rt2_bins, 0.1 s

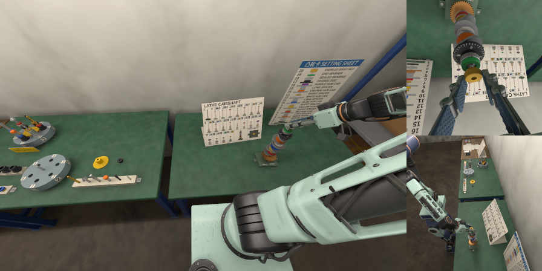R 405 -308 349, 51 26 -82, -46 89 0, 32. Base. Camera -5 131 805, 62 -4 -78, -6 -100 0

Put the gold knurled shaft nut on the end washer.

0 128 128 130 128 128 128 212 128 128 128
